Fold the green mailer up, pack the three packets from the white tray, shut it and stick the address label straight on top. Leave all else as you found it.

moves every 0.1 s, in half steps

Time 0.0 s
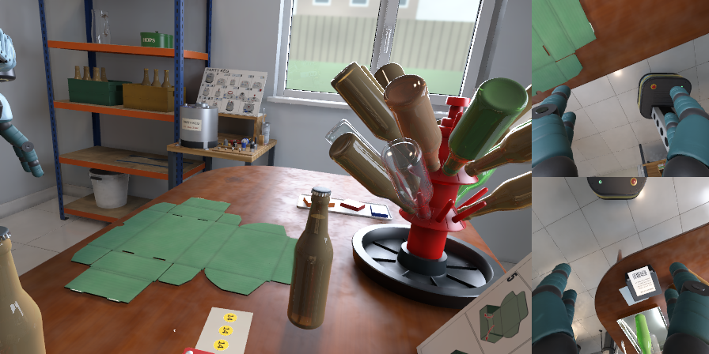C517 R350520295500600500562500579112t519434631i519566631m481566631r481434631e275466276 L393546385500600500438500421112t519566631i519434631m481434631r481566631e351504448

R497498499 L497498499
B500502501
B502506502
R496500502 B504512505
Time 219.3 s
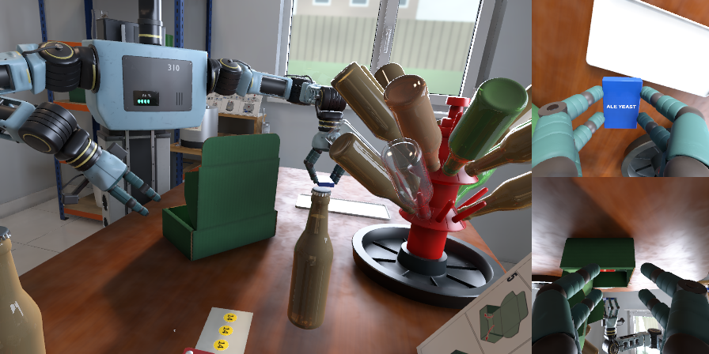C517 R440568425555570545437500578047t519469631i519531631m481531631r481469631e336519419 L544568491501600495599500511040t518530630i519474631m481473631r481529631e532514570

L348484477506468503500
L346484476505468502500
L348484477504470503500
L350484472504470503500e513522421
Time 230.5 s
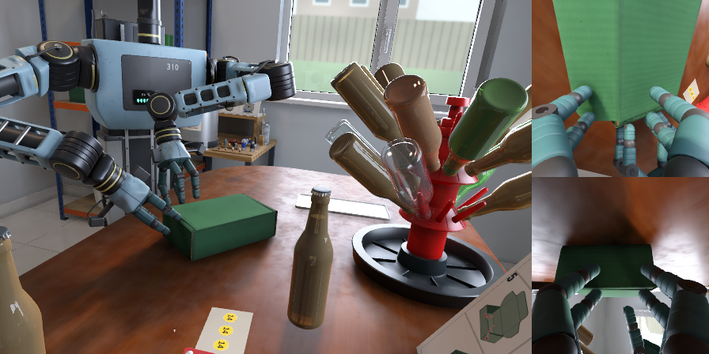C517 R450579427557569545438500578047t519469631i519531631m481531631r481468631e346527416 L455575448530588463555452432066t518541631i519459631m481459631r481542631e508505492

L516516483488500490500
L518512482488500490500i500498500
L519506481m500499500
L520502478493500495500
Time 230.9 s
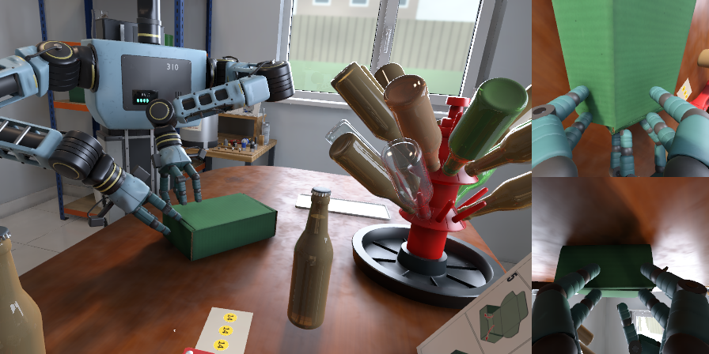C517 R450579428557569545438500579047t519469631i519531631m481531631r481468631e346527416 L457577446533584458553446434070t518541631i519455631m481455631r481542631e507505492

Rr500500501 Li500503500m500502500
Rm500498500 L515502485m500505501
Rr500501501 L513498486i500508501m500508501
L515492485499498498500i500511501m500510501
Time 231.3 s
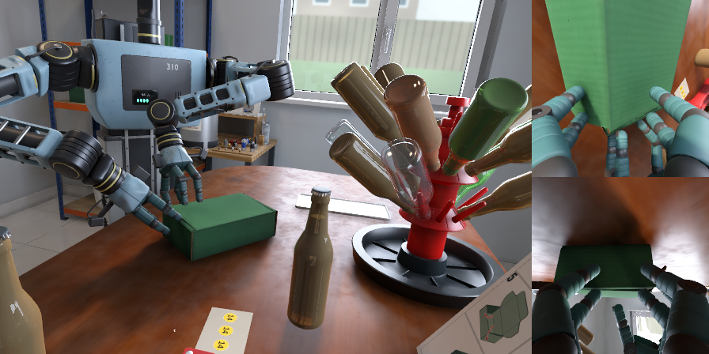C517 R450579428557569545438500579047t519469631i519531631m481529631r481467632e346527416 L458576444534584457552446434073t518541631i519452630m481453630r481542631e508505492

Rm500500501r500501500 L513488486i500511502m500510501
Rm500500501r500501500 L512482489500498500500i500512501m500510500
L511480490500500500500i500512501m500510500
L511478490501500502500m500509500
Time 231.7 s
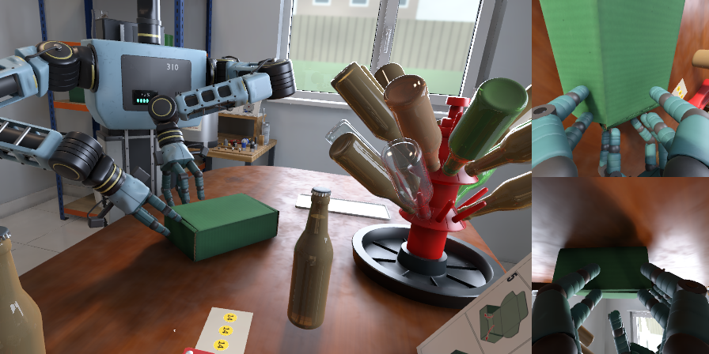C517 R450579427557569545438500579047t519469631i519531631m481530631r481468632e346527416 L459574443533585458553447434069t518541631i519456631m481458631r481542631e508504493

Rm500501501 L512472489505500504500i500511500
L514466488508500507500
L515462485509500509500m500500501
Rm500501501 L515460485508500507500m500496500
